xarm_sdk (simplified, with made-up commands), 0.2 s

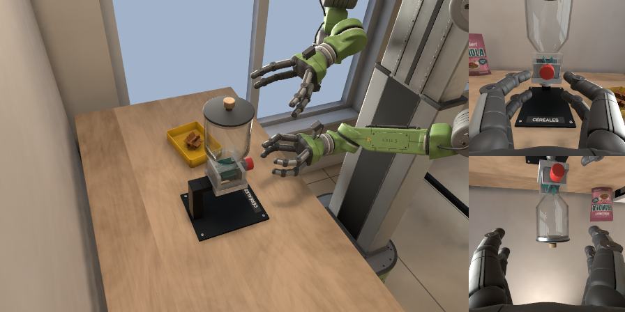R 415 14 1080, 91 16 -37, -17 98 0, 126, tips 18 -74 147, 18 74 147, -18 74 147, -18 -74 146. L 428 62 910, 100 -3 1, -3 -100 0, 50, tips 18 33 147, 18 -33 147, -18 -33 147, -18 33 147. Base. Camera 848 670 1559, -34 -67 -66, -91 41 5
right.set_servo_cartesian([415.5, 14.1, 1080.1, 179.7, 68.1, -170.2])
right.set_gripper_position(850)
right.move_thumb(18.5, -74.2, 146.6)
right.move_index(18.4, 73.9, 146.7)
right.move_middle(-18.4, 74.3, 146.9)
right.move_ring(-18.4, -74.2, 146.4)
left.set_servo_cartesian([428.0, 62.2, 909.7, 21.8, -89.6, 156.8])
left.set_gripper_position(338)
left.move_thumb(18.2, 33.2, 146.6)
left.move_index(18.4, -33.0, 146.5)
left.move_middle(-18.4, -33.3, 146.6)
left.move_ring(-18.4, 33.5, 146.7)
base.move(0.0, 0.0, 0.0)

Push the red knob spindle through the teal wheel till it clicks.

finish()
